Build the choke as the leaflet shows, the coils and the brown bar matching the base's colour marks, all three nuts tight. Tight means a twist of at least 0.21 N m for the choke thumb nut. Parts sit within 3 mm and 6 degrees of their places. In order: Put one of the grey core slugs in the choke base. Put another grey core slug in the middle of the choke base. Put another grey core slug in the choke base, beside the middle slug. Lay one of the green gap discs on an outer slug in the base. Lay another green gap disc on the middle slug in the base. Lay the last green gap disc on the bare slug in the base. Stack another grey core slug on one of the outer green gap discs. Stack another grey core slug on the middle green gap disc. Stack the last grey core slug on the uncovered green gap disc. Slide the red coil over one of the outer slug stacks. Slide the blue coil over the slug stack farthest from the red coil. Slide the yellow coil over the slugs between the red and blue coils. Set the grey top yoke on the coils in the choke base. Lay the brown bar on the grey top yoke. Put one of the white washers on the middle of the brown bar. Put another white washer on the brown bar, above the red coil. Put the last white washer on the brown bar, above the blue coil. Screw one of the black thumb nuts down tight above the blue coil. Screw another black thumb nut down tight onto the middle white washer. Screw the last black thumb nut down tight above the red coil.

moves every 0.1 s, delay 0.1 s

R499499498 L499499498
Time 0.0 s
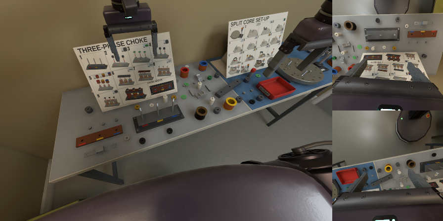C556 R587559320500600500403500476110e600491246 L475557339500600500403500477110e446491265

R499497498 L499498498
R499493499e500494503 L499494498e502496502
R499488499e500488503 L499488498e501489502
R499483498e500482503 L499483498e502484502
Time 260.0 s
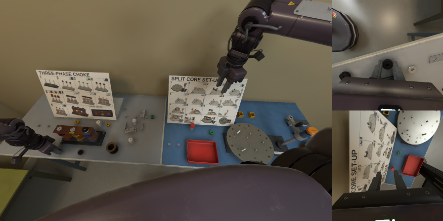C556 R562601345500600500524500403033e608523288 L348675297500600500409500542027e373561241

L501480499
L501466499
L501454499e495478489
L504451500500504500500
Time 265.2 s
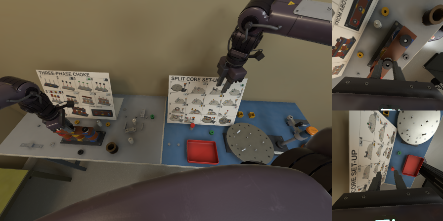C556 R562601345500600500524500403033e608523288 L375645318499600500534500406027e376543251

L502501499500529500500
hold
hold
hold
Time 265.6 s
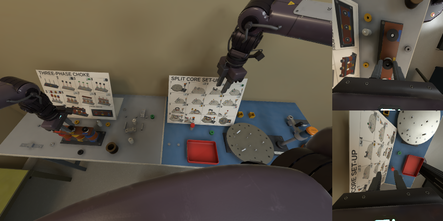C556 R562601345500600500524500403033e608523288 L375645318499600500499500400027e377541251

L502501499500500499510
L502501499500500499508
hold
L502501499500496500500
L501500499500478500500
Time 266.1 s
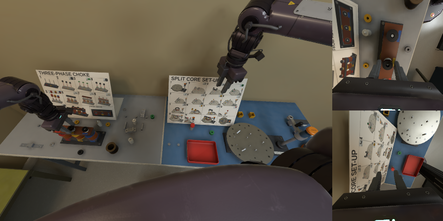C556 R562601345500600500524500403033e608523288 L376646318500600500500500400035e377541251

L500498499500459500500
L500499498500451500500
L500499498500450500500
L500499498500450500500
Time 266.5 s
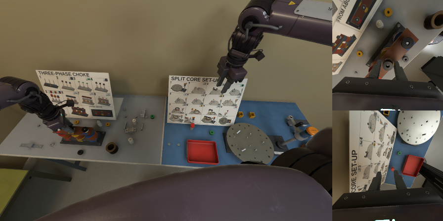C556 R562601345500600500524500403033e608523287 L376646318500600500558500418035e376544250

L501499499501449500500
L501500499500449500500
L500500499500450500500
L500499499500450500500
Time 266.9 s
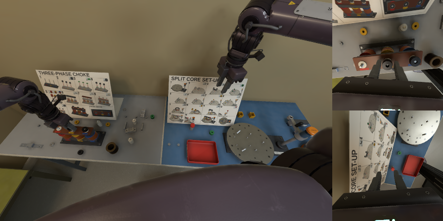C556 R562601345500600500524500403033e608523287 L376646318500600500596500473035e375548249

L500499499500449500500e501505503
L501499499500450500500
L501499499500450500500
L500499498500449500500
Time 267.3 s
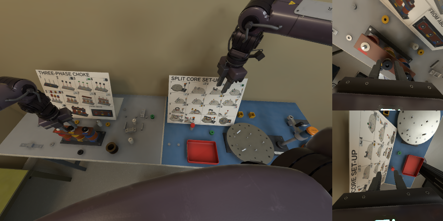C556 R562600345500600500524500403033e608523287 L376646318500600500587500549035e375550248

L500499498500450500500
L501500499500450500500
L501500499500450500500e502501503
L500499499500449500500e502496504
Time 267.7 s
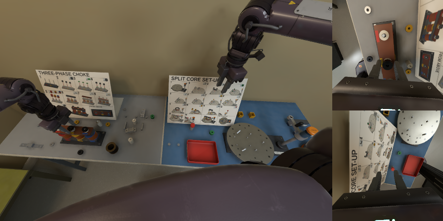C556 R562600345500600500524500403033e608523287 L376646318500600500518500598035e375554247

L500499499500449500500
L501499499500450500500
L501499499500450500500e502498504
L500499499500449500500
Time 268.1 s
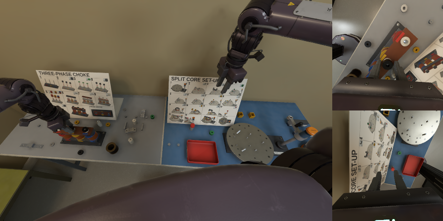C556 R562601345500600500524500403033e608523287 L376646318500600500444500583035e375554247

L500498499500449500500e502498504
L501500498499450500500
L501499499500450500500
L500500498500449500500e501501504
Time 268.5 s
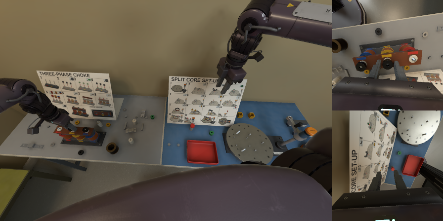C556 R562602345500600500524500403033e608523288 L376647318500600500404500528035e375554248

L500499499500449500500e502496504
L501498499500450500500
L501499499500450500500
L500500498500449500500
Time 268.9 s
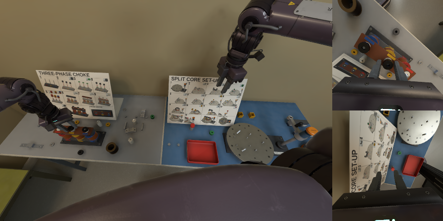C556 R562601345500600500524500403033e608523287 L376646318500600500417500444035e375554248

L500499499500453500477
L500499499500471500500e502501503
L501499499501489500500
hold
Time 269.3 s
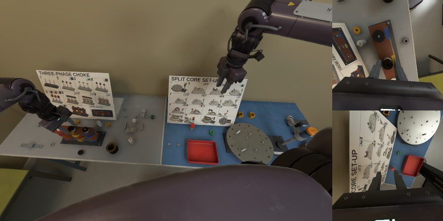C556 R562601345500600500524500403033e608523287 L376646318500600500460500409033e375556247

hold
hold
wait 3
L501500499500522500500
L501500499500544500500
